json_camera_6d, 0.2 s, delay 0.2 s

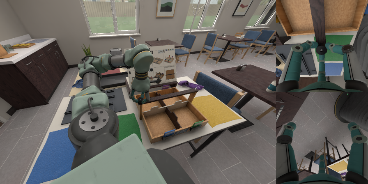R 480 404 -6, 0 76 64, -53 -55 65, 142, tips 0 -82 147, 71 41 147, -71 41 147. L 15 45 521, 0 76 65, 67 48 -57, 24, tips 0 18 144, 18 -10 145, -18 -11 145. Base. Head 58 40. Camera 547, 0 -76 -64
{"right": {"position": [0.480, 0.404, -0.006], "rotation": [-0.848, 0.342, -0.405, -0.530, -0.547, 0.648], "gripper": 0.142, "thumb": [0.000, -0.082, 0.147], "index": [0.071, 0.041, 0.147], "middle": [-0.071, 0.041, 0.147]}, "left": {"position": [0.015, 0.045, 0.521], "rotation": [0.742, -0.434, 0.510, 0.670, 0.478, -0.569], "gripper": 0.024, "thumb": [0.000, 0.018, 0.144], "index": [0.018, -0.010, 0.145], "middle": [-0.018, -0.011, 0.145]}, "base": [0.000, 0.000, 0.000], "head": [1.012, 0.699]}

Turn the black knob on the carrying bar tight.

{"right": {"position": [0.479, 0.404, -0.006], "rotation": [-0.848, 0.343, -0.405, -0.530, -0.547, 0.648], "gripper": 0.142, "thumb": [0.000, -0.082, 0.147], "index": [0.071, 0.041, 0.147], "middle": [-0.071, 0.041, 0.147]}, "left": {"position": [0.014, 0.044, 0.520], "rotation": [0.901, -0.276, 0.334, 0.433, 0.584, -0.687], "gripper": 0.009, "thumb": [0.000, -0.002, 0.132], "index": [-0.012, 0.003, 0.125], "middle": [0.016, 0.004, 0.121]}, "base": [0.000, 0.000, 0.000], "head": [1.012, 0.699]}
